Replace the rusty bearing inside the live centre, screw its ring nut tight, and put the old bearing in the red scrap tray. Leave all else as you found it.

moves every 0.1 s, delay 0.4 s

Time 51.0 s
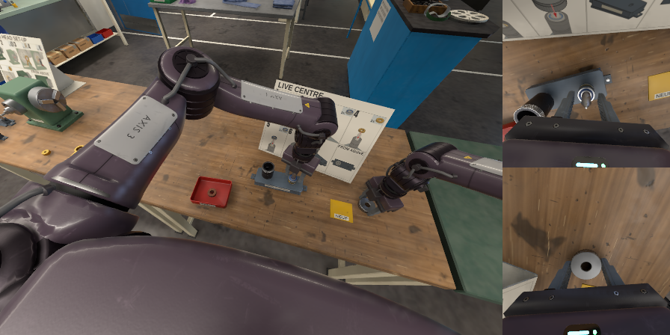C556 R611659310500600500508500400056e625547249 L542643332500600500582500442043e474544319

hold
R499493499 L499495499
R499483499 L499488499
R497474500 L498476499
R494470500 L498464499
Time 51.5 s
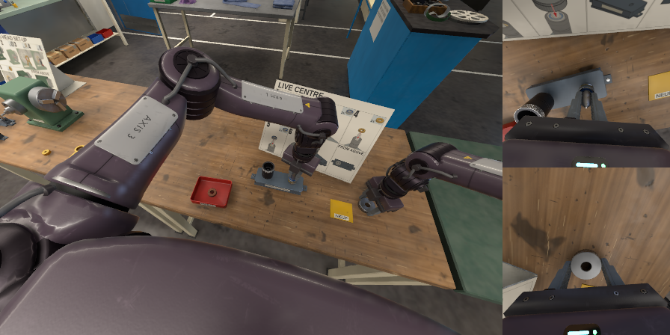C556 R611659310500600500508500400056e625547250 L542643332499600500582500442016e475544319

R490470501 L497459499e496478497
R485472502 L494463500e496477496
R482474504 L486469503e490475496
R480475506e494488509 L473475507e478477499
R478476506e493488510 L462481510e468485503
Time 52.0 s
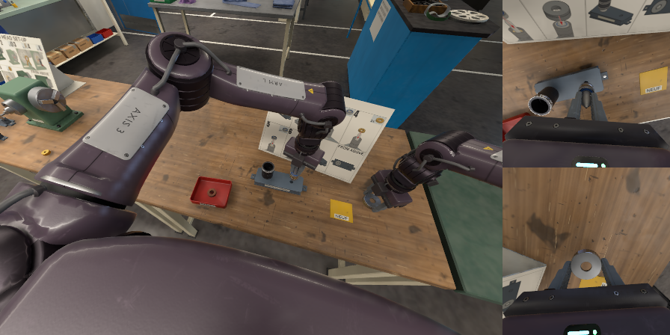C556 R609648310500600500508500400056e626544246 L542631332500600500581500442016e473539319

R477477506e493490510 L456487511e463491504
R477478505 L460495510e468496503
R478478505 L470503506e478501502
R478478505 L482509503e489505502
R478479505 L492513501e497508503
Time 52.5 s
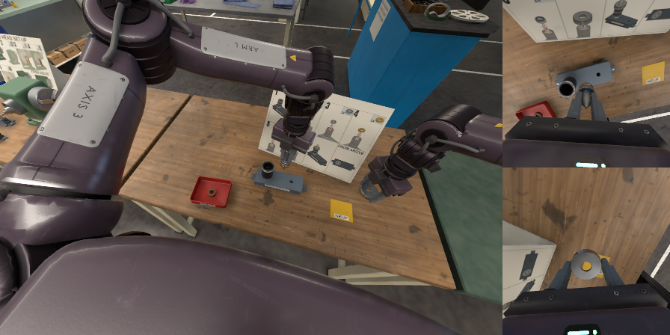C556 R599634313500600500508500400056e624537248 L529617336500600500582500442016e461527318

R480481505 L498512500e502507503
R483484504e489484510 L499506499
R488489502e491486507
R494494500e495495505
Re498499503 L499498499
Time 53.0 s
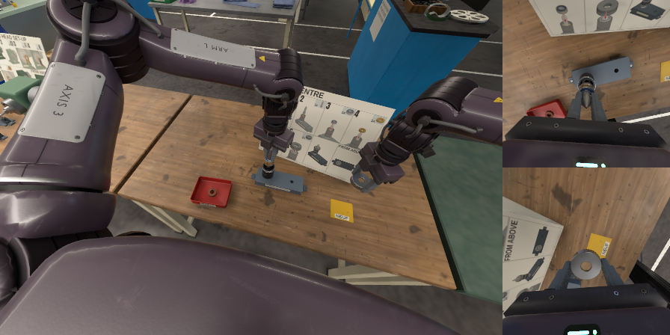C556 R588623317500600500508500400056e621532253 L518621339499600500581500442016e450527320

hold
hold
hold
hold
L498503498
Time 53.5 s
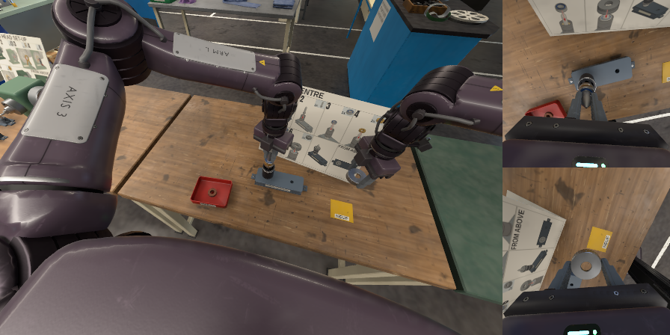C556 R584619318500600500508500400056e618528255 L518623339500600500582500442016e450528320

L499507498
L499508498
L499508499
L499509499
L499511499
L498513499
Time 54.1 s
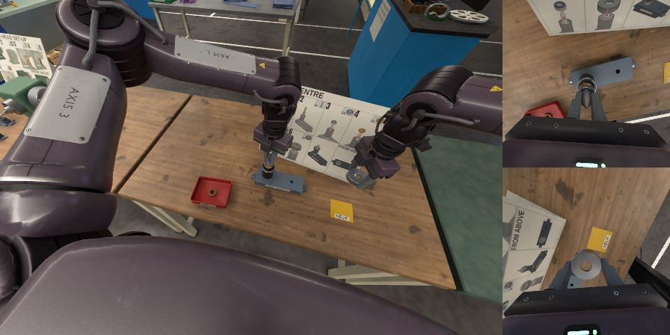C556 R584619318500600500508500400056e618528255 L518624339499600500582500442016e451529320

L498512499
L498507499
hold
hold
R499499499
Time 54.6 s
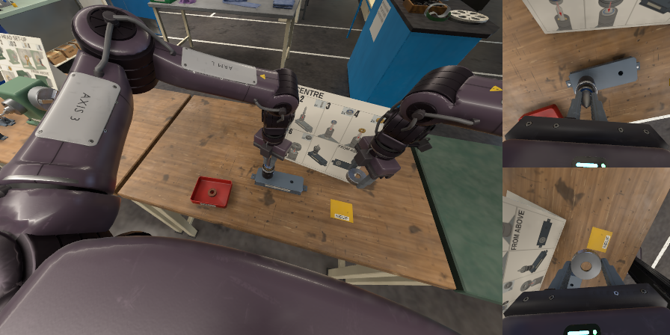C556 R584619318500600500508500400056e618528255 L518631339500600500582500442016e452533322

L499501499500500500528
hold
hold
hold
hold
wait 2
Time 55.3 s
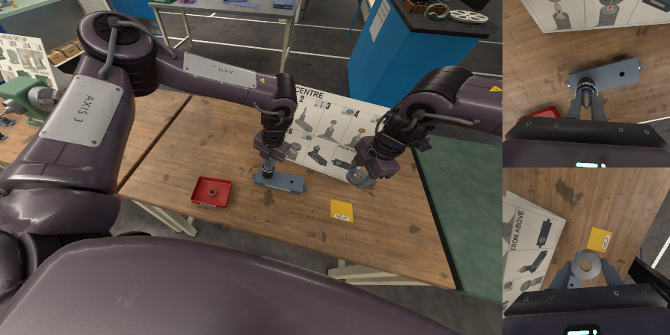C556 R584619318500600500508500400056e618528256 L518633339500600500582500442016e452534322

hold
R497498499 L498497499
R487498503501496500500 L498488499
R476498507500491500500 L498478499e500486496
R469498508500486499500 L496473499
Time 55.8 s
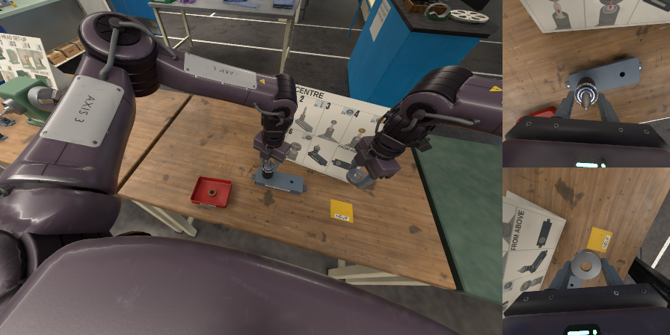C556 R584619317500600500508500400056e618528255 L518633339500600500582500442044e452535322

R467498509500483500500 L492472500
R467498509500482500500 L480475503
R467498509500482500500 L468481506500500500536
R467498509501481500500 L458488509
R468498509501481500500 L452492510e464497493
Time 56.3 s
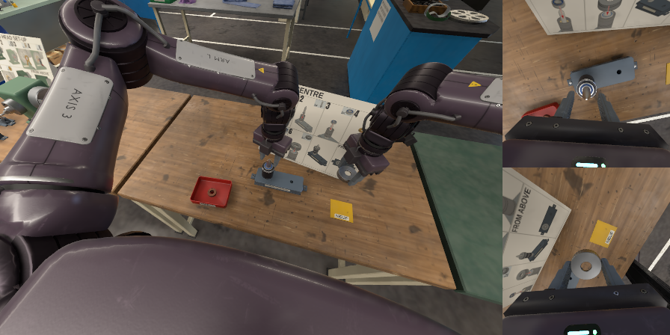C556 R575619320500600500521500402056e613526261 L518625339500600500581500442044e450529320

R468498509500482500500 L450495510e463497490
R468498509500482500500 L451497509e465499489
R469498508500481500500 L451497509
R470498508500481500500 L452496510
R470499508500482501500e472496514 L452496510
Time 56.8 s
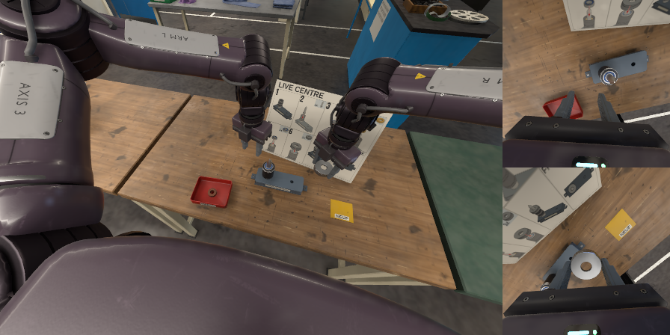C556 R558619326500600500554500416056e603524271 L500616343500600500582500442044e433525317

R469499509501482501500e463484510 L452497509
R470498509501481500500e453472504 L456497508
R470498508501481500500e448472501 L460496507
R470499508500482500500e448479499 L470497505
R471501508500483500500e452488499 L481498503
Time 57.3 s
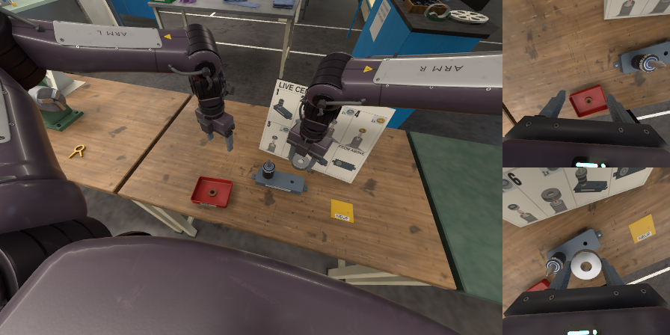C556 R541618331500600499580500440056e589522280 L473614349500600500581500442080e413526309

R477504507501487501500e464498501 L492498501
R484506505501492501500e477504504 L499499500
R492503502
hold
hold
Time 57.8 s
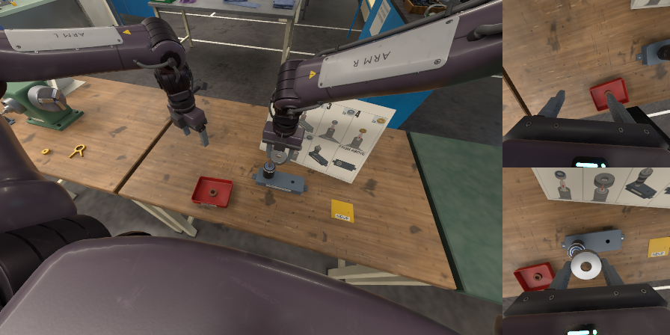C556 R524619337501600500596499472056e563510281 L454613353500600500581500442080e403528302

R501499497500500500500
hold
hold
R502499499
R503500498 L502498498
